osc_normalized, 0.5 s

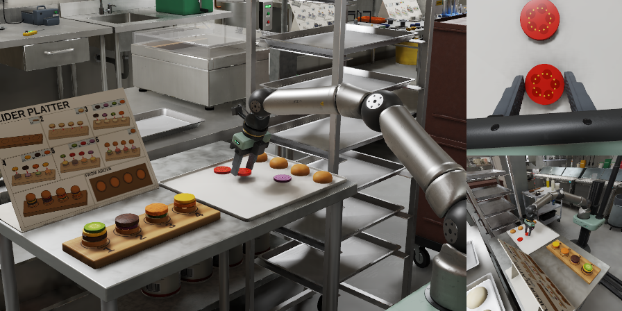R 799 -98 36, 35 0 -94, 0 -100 0, 50. Camera -555 1243 725, 68 -66 -32, -69 -72 0

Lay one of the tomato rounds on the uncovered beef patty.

[0.002, 0.009, 0.066, 0.000, 0.000, 0.000, 0.10]
